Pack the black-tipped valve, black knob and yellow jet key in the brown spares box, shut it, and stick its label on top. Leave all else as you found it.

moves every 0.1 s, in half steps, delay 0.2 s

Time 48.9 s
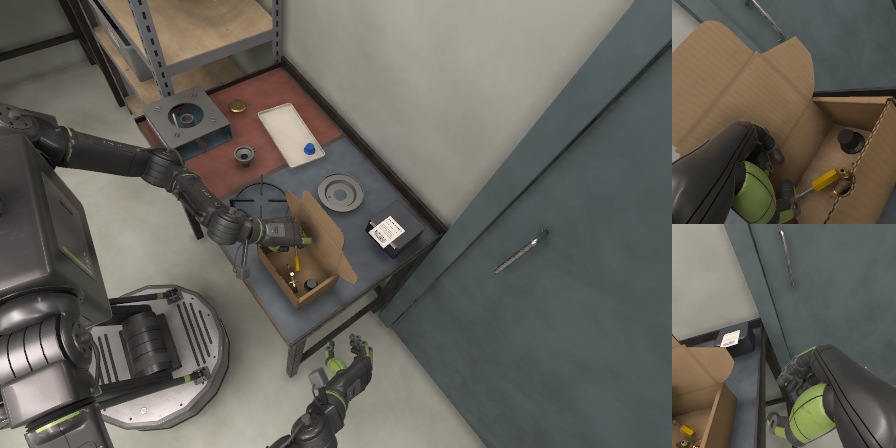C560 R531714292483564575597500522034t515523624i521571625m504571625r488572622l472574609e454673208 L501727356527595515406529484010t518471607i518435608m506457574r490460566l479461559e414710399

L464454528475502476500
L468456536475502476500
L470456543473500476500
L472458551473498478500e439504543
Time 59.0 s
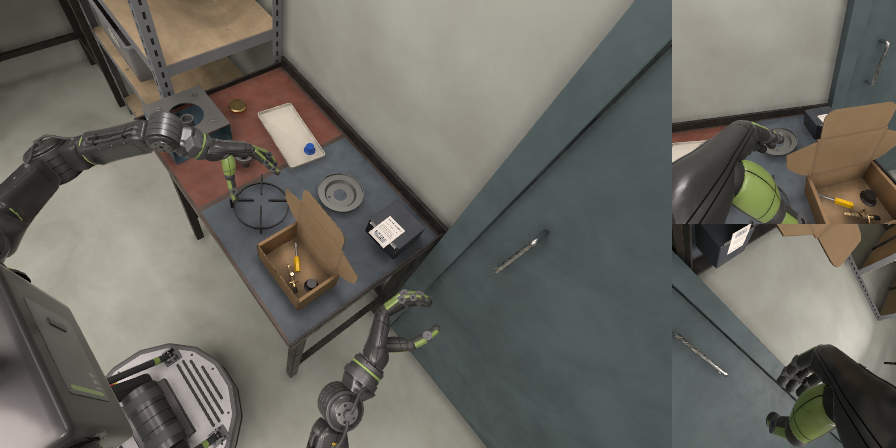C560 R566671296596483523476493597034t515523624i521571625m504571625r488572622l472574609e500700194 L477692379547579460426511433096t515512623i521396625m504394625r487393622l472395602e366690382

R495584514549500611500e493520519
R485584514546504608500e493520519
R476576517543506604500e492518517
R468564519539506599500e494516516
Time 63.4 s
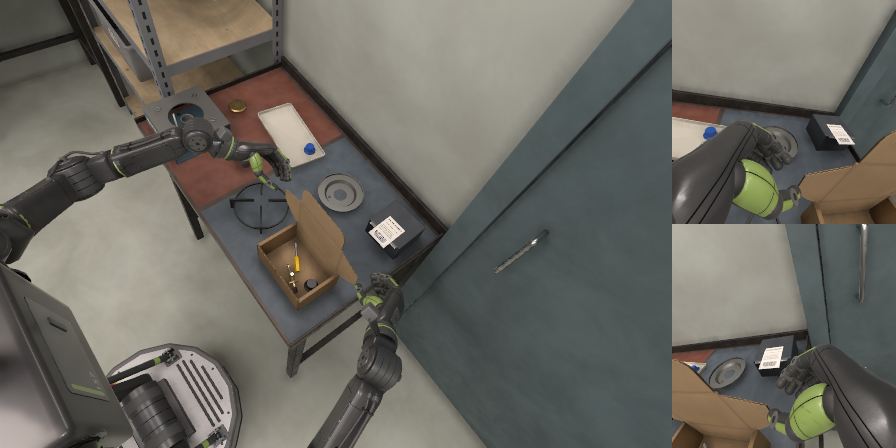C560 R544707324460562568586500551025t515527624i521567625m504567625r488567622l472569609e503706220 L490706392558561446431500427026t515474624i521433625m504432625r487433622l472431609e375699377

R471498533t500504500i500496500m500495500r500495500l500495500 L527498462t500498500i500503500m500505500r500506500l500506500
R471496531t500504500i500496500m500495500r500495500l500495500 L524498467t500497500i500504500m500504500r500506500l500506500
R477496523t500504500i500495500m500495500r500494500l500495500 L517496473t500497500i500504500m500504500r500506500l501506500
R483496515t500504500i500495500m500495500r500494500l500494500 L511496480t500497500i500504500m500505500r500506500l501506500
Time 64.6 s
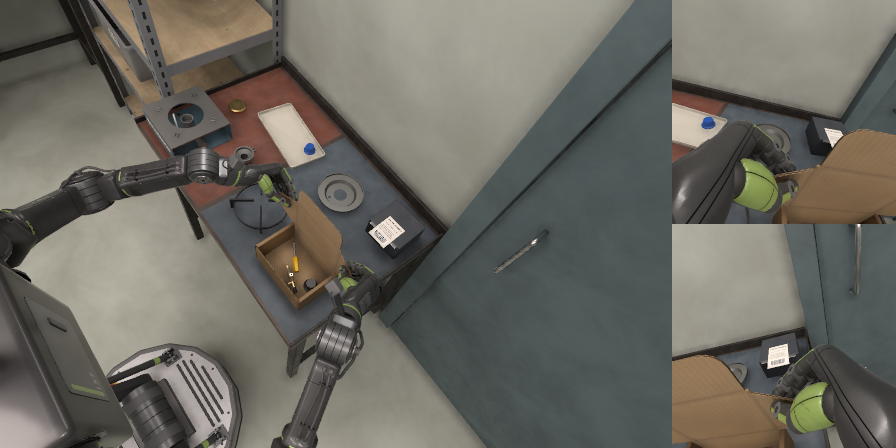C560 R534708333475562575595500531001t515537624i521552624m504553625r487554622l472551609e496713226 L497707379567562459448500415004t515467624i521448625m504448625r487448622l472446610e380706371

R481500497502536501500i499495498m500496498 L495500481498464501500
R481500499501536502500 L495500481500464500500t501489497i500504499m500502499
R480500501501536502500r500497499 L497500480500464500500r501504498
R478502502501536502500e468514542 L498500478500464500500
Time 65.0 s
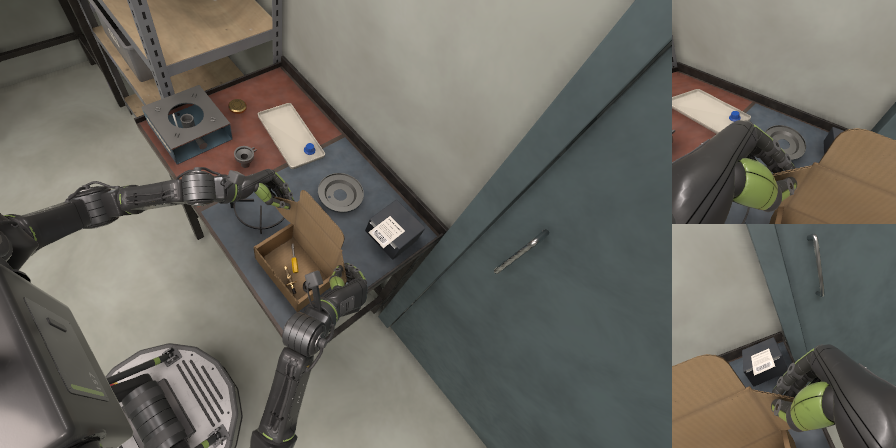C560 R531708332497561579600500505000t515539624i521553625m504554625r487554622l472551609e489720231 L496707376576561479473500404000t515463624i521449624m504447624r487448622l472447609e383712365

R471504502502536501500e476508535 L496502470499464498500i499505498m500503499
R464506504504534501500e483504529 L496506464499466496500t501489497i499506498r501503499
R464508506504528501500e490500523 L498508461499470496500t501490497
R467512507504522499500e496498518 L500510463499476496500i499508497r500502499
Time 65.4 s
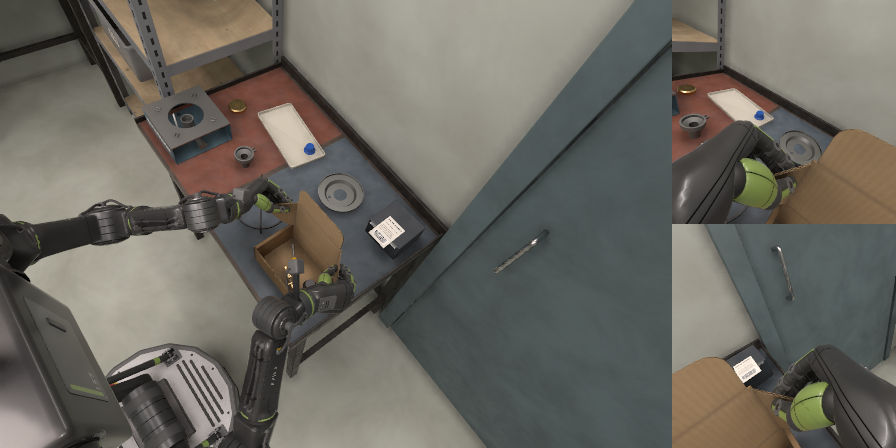C560 R528708331518561577597500477000t515540624i521553625m504554625r487554622l472550609e482723239 L495707373580561500500501400000t515462624i521448625m504448624r487449622l472448609e391718357

R463520502508516498500t501509497i500492497e496504499 L495518460500486492500i499507497
R460528496512508497500t500509497i500494498e487514483 L490528457501494489500
R466532490509500495500e483518469 L486532464504502491500
R477534490506494492500m500499500 L486534473509508494500t499494498i500507498m500502500
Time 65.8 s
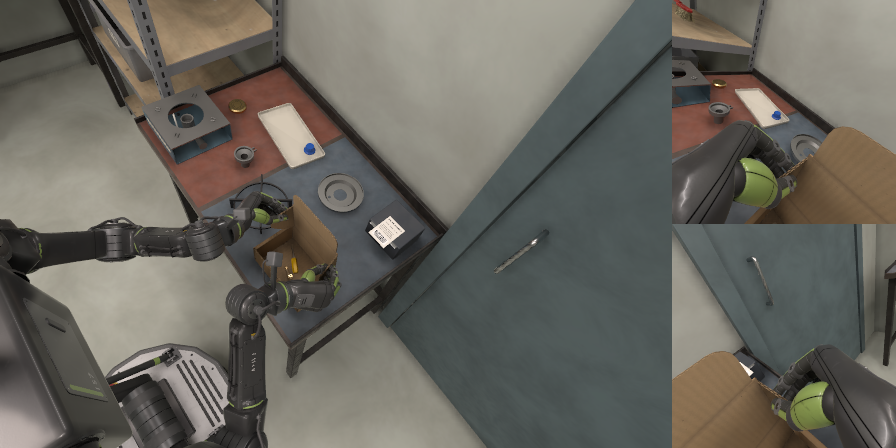C560 R521709332534556576591500460000t516540624i521555625m504553624r487552621l473550609e481723242 L493708367581556516519500402000t516461624i521446626m504448624r488451621l472448609e395722348

R482538488503490487500 L488540478513512494500t500498499i500503499m500501499e447510504
R484540488502488483500 L487542483515514496500t500501500i500500499m500500499r500499500l500499500
R488536493502488485500 L490538486514512496500t500503500i499498499m500497499r500496500l500496500
R491526496501490489500 L495528491510510497500t500505500i499497500m500495500r500494500l500494500
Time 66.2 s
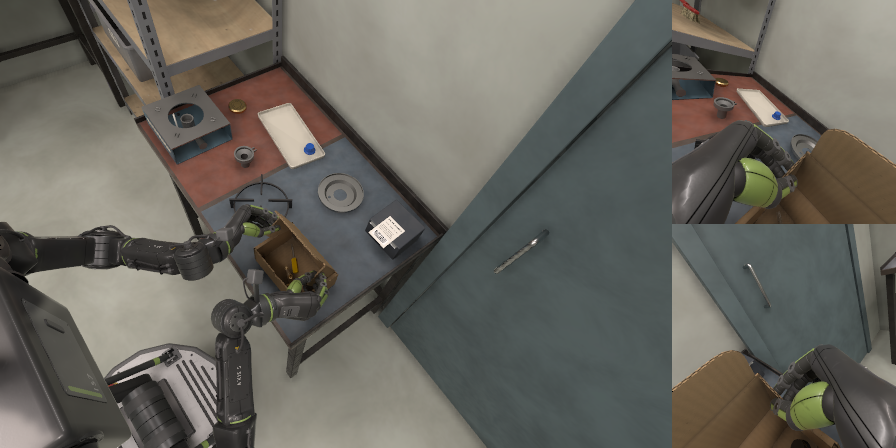C560 R516714328537548579592495460000t517539624i521556625m504553625r487552621l473550609e478727233 L489713362586548519518506402001t516461624i521443626m503447625r488451621l472448609e386726347

R494518500498494494500t498509497i499491497 L498516494506506500500t499506500i500496499m500491500r500489500l500493500
Lt499504500m500494501r500491501l500493500
Lr500493501l500494500
R499506502
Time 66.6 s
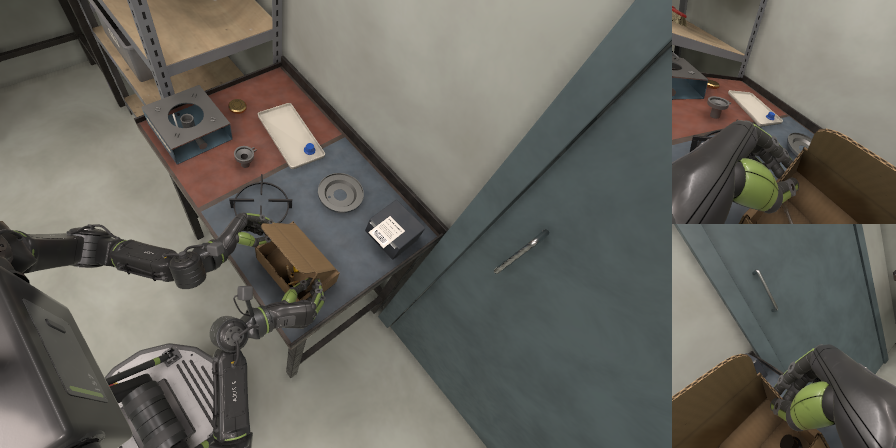C560 R514719326537543582593487465000t516539624i521556626m504553625r487552621l473550609e477728225 L487718360588544517512513402011t516466624i521438626m503442624r488444621l473442609e379727347

hold
hold
Li500501500m501500500
hold
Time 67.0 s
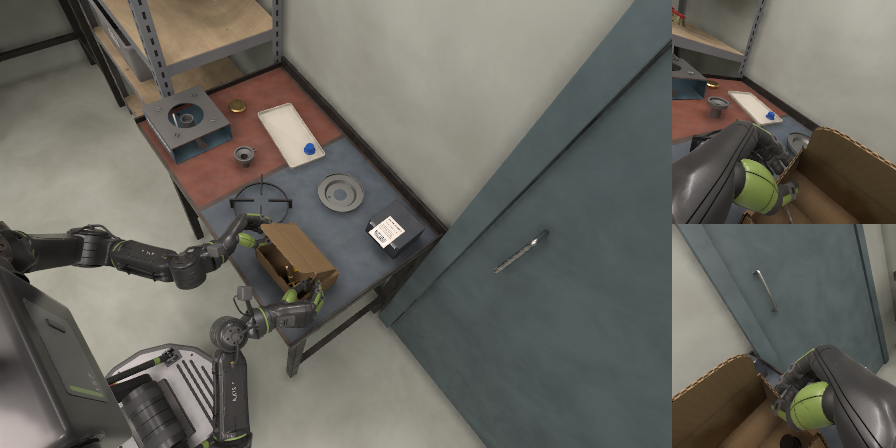C560 R514719326537543582593487465000t516539624i521556626m504553625r487552621l473550609e477728225 L487718360588544517512513402015t515468624i521437625m503438625r488438622l473436609e379727347

Li500502501
hold
hold
Rt497509497
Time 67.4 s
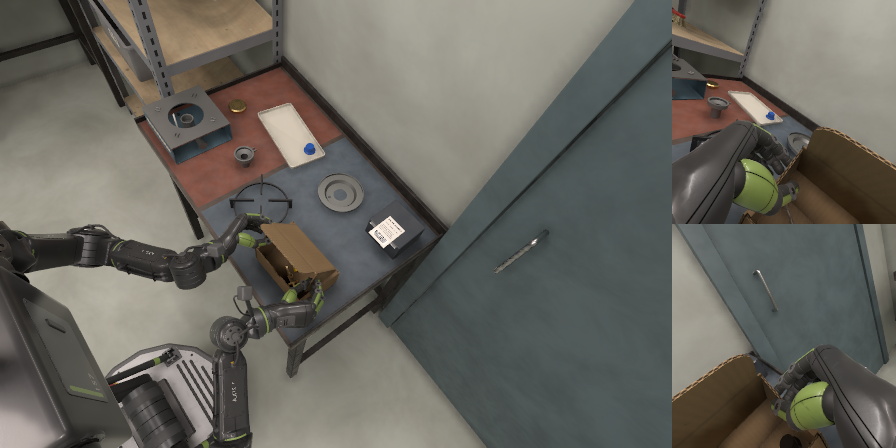C560 R514719326537543582593487465000t516539624i521556626m504553625r487552621l473550609e477728225 L487718360588544517512513402015t515468624i521437625m504438625r488438622l473436609e379727347

L498496499498500501500
L495488497496496501500
L492482492496492501500i500502499
L488478487494488502500
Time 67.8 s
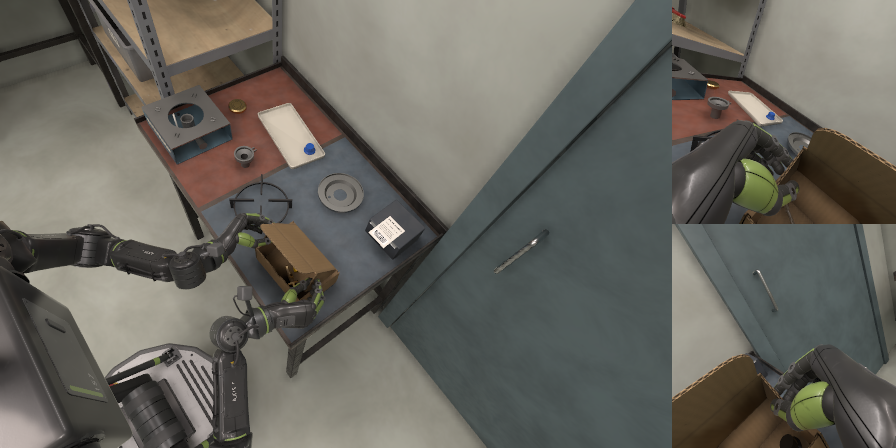C560 R514719326537543582593487465000t516539624i521556626m504553625r487552621l473550609e477728225 L487718360588544517512513402015t515468624i521438626m504438625r488438622l473436609e378727347

L481480482494490502500t500512500i500489499m500488500r500488500l500488501
Rt497509496i499490496m501500500 L473484476t500514500i500483499m500487500r500487500e498504492
L470486487m500488500r500488500l500488500e485498504
L472488512500504500500i500494500r500495500e474494517
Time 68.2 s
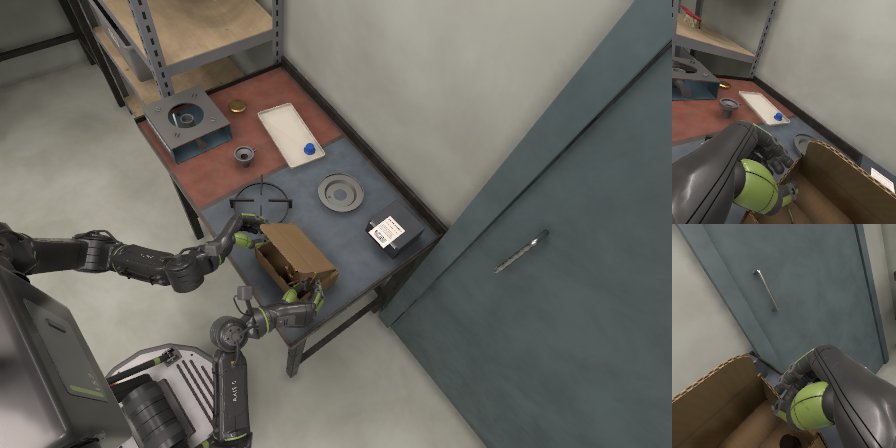C560 R514719326537543582593487466000t516539625i521556626m504552625r487552621l473550609e477728225 L484714358586546521519509402019t515471624i521436625m504436625r488435622l473433609e382728344

Rm500498499 L478480535495510503500i500500501e472484534
L486466549486518508500e481472553
L501456549482524509500e492460562
L511456542480526510500
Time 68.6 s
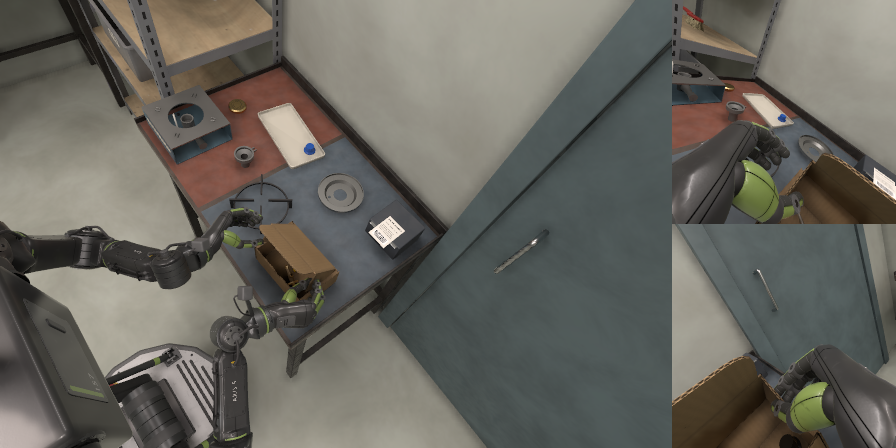C560 R514719327537543582593487466000t515538624i520555625m505552625r487552621l473550609e477728225 L478711360586548517516507402043t515482624i521423625m504424625r487424622l473421609e377727348

L522460535480528510500
L530470527478530512500
L538478519478530512500
L544486509478528510500
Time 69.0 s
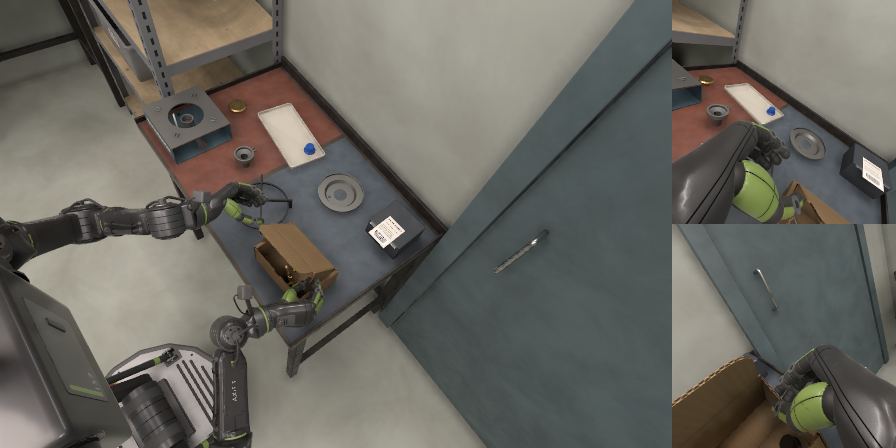C560 R514719327537543582593487466000t515538624i520555625m504552624r487552621l473550609e477728225 L481703369583555493496493400043t515482624i521424626m504424625r487423622l473421609e377718360

L548496502478528510500
L554504492480530510500
L556508485480530510500
L557514481480528510500
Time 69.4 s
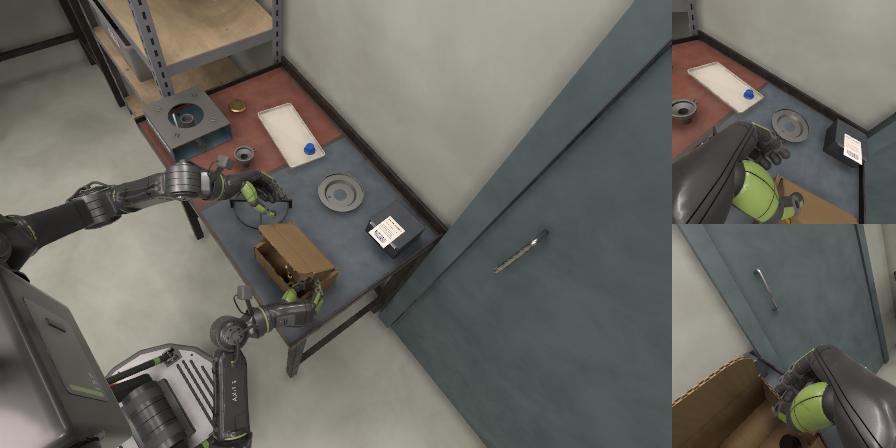C560 R514719327537543582593487466000t515538624i520555625m504552624r487552621l473550609e477728225 L490700370574558466476476406043t515482624i521424626m504424625r487423622l473421609e385711366

L558520478480528512500
L559524474480530512500
L559526474480530510500
L557530472480528510500
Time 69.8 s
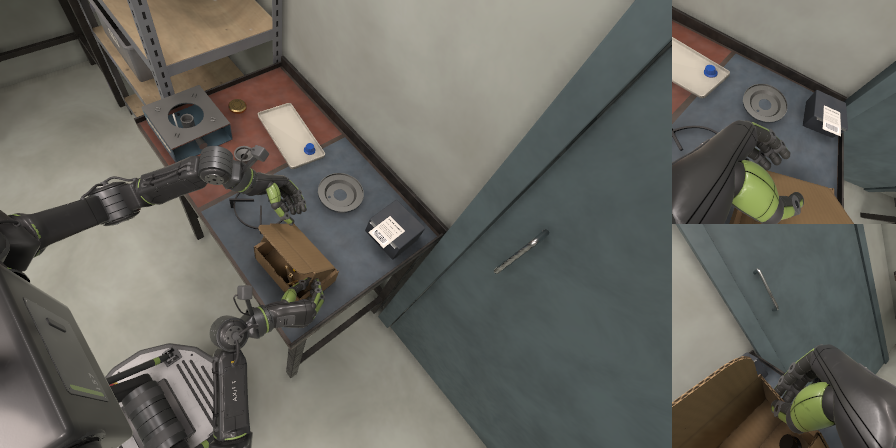C560 R514719327537543582593487466000t515538624i520555625m504552624r487552621l473550609e477728225 L503704366558556442458459419043t515482624i521424626m504424625r487423622l473421609e397706367

L556534470482526509500
L556538470484526509500
Rt499505499i500496499m500499500 L548538470487520506500
Rt499500500i500499500m500499500 L531534475493510504500
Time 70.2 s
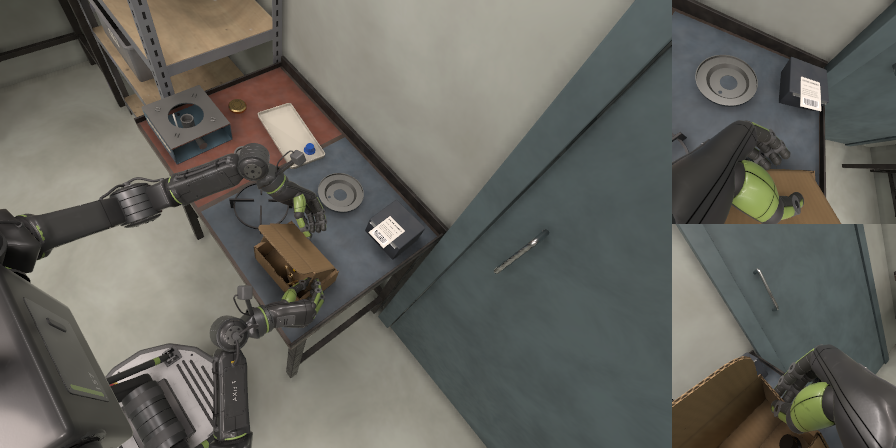C560 R514719327537543582593487466000t515538624i520555625m504552624r487552621l473550609e477728225 L515710358539549422446444437043t515482624i521424626m504424625r487423622l473421609e412700363

Rt500498500i500502500m500502500r500502500l500502500 L511530480498504501500
Rt500496500i500504500m500505500r500505500l500505500 L496528486503500497500
R498500501t500495499i500506499m500509500r500508500l500511500 L490524492
R499488496500500500500t500496500i500506500m500508501r500508500
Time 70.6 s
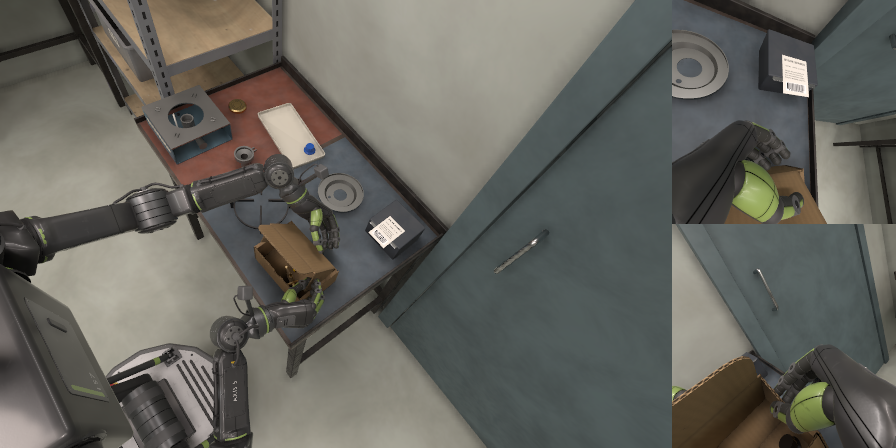C560 R514719327536544582593487466003t516536625i521556625m504552624r487552621l473551609e477728225 L522718352528545415441438448043t515482624i521424626m504424625r487423622l473421609e421696357

R498482494501500502500i500504500
R499484496499496504500i500501501r500503501l500504500
R495484495498492507500l500503500 L498498499t498501501
R487486491497492505500
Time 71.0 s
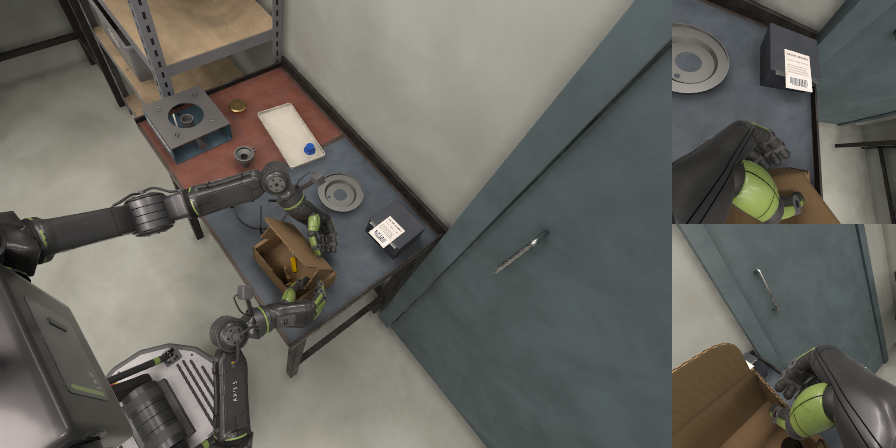C560 R514718326536544582593488466015t515531624i521562625m504561625r487561621l473561609e477728225 L521721352529546416441440447043t516482624i521424626m504424625r487423622l473421609e419699357

R476486482t500506500i500494500m500495500r500495500l500495500
R465488470499498498500r500494500e498502478
R461486469496494493500t500506500i500494500m500495500r500494500l500494500
R465482478490488486500t500505500i500494500m500495500r500494500l500494500
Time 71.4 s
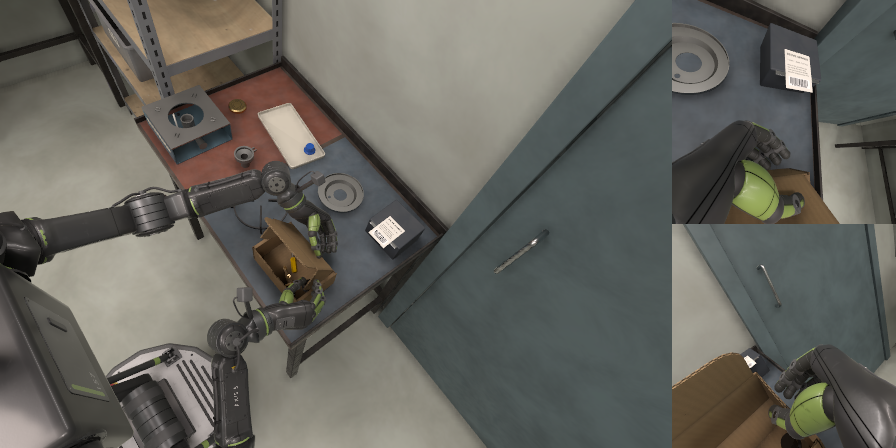C560 R511715324530547583595491471013t515532625i521561626m504560625r487561622l472563609e478727223 L521721352529546416441440446044t516483625i521424626m504424625r487423622l473421609e419699357

R470478489487484481500t500505500i500494500m500495500r500494500l500494500 Lt498500499
R473474499486482477500t499505500m500495500
R474470503484480473500t500504499i500496499m500499500
R475468507483478474500t501509497i500494498m500498499
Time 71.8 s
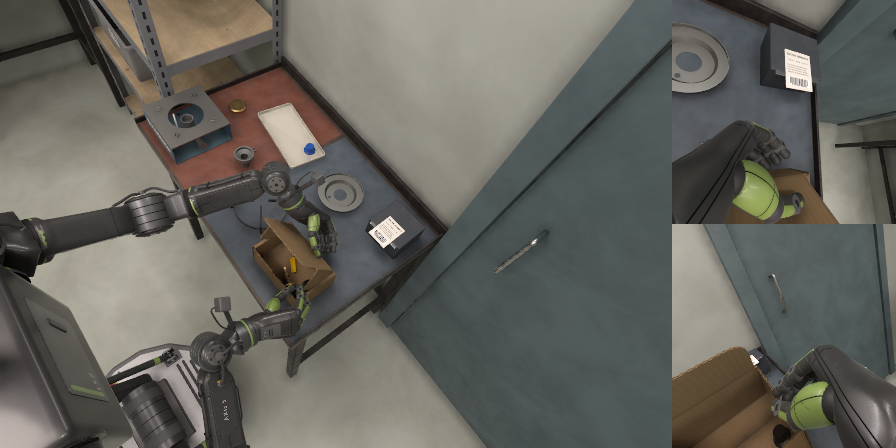C560 R504712320528549582596480479000t516540625i521553626m504553625r487553622l472555610e479726219 L521721351529546416441440446044t515483625i521424626m504424625r487423622l473421609e419699357

R475468507483478474500t501506498i500495498e536476505 Lt499501500
R477468508483478474500t500505499i500496499e539474506
R478468510483480476500e536474509
R478468512483480476500
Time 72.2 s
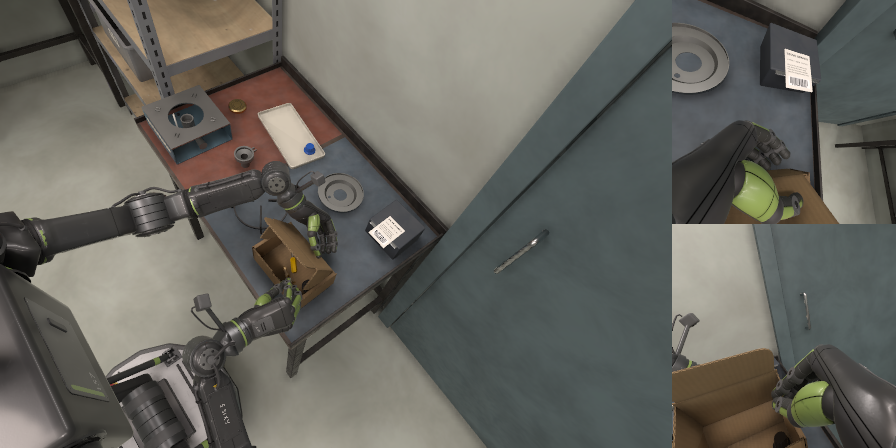C560 R498705321525555580592460498000t515542624i521552626m504551625r487551622l472553609e486722218 L521721351529546416441440446043t514482624i521424626m504424625r487423622l473421609e419699357

R480466512483478474500t500503499i499497499m500499500
R480466512483478474500 Lt500501500
R484466510485478475500i500497499
R486466508485478475500
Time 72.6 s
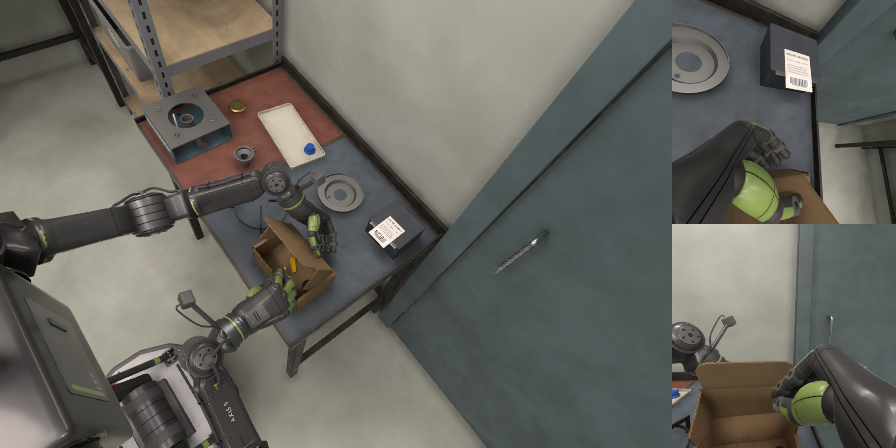C560 R494699324524561575581445519000t515542625i521552626m504551625r487551622l472553609e493716221 L521721351529546416441440446044t514483624i521424626m504424625r487423622l473421609e419699357

R487468506483480476500
R489468505486482477500t501504499
R492474502489484482500e532458502
R496482499491490488500e525468500
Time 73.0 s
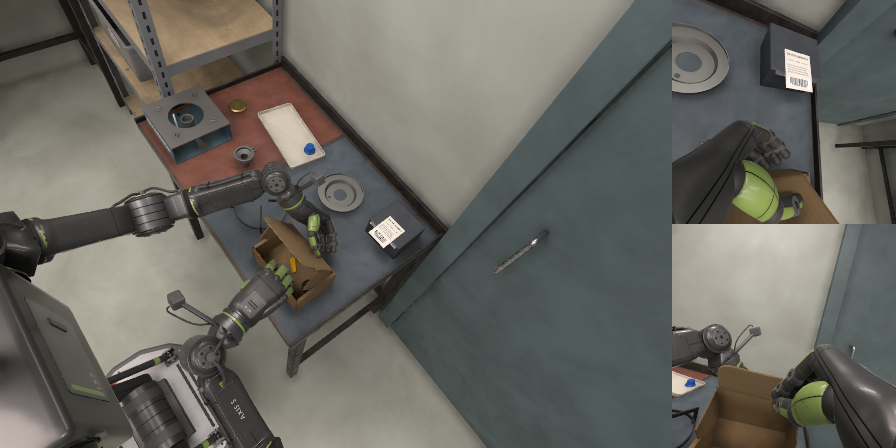C560 R492692326524566571565435539000t514541625i521550626m504550625r487551622l472553609e501709223 L521721351529546416441440446044t515483624i521424626m504424625r487423622l473421609e419699357

R498488499494494493500t500503499i500499500
Lt500500501
hold
Rt501504499i499497499
